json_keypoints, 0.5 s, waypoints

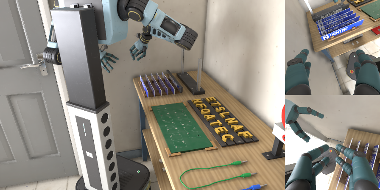R 352 -17 223, 4 56 -83, 85 -46 -27, 16, tips 19 -16 131, 19 16 131, -19 16 131, -19 -16 131. L 311 145 158, 35 -63 -69, -93 -33 -17, 112, tips 19 66 131, 19 -66 131, -19 -66 131, -19 66 131. Base. Camera -860 -815 675, 76 47 -45, 51 -86 -5
{"right": {"points": [346.7, -83.9, 322.3, 336.6, -9.1, 227.3, 366.7, -25.5, 217.9], "thumb": [18.6, -16.0, 131.0], "index": [18.6, 15.7, 131.1], "middle": [-18.6, 15.7, 131.1], "ring": [-18.6, -15.7, 131.1]}, "left": {"points": [269.0, 220.4, 240.5, 249.9, 123.0, 146.2, 372.3, 166.2, 168.8], "thumb": [18.6, 66.1, 131.0], "index": [18.6, -66.1, 131.0], "middle": [-18.6, -66.1, 131.0], "ring": [-18.6, 66.2, 131.0]}, "base": [0.0, 0.0, 0.000]}

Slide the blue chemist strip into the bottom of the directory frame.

{"right": {"points": [376.4, -165.0, 263.7, 388.7, -131.3, 147.8, 411.8, -158.3, 147.8], "thumb": [18.6, -16.2, 131.0], "index": [18.6, 16.0, 131.2], "middle": [-18.6, 16.0, 131.2], "ring": [-18.6, -16.0, 131.2]}, "left": {"points": [268.8, 220.2, 240.6, 249.7, 122.8, 146.3, 372.0, 165.9, 169.0]}, "base": [0.0, 0.1, 0.000]}
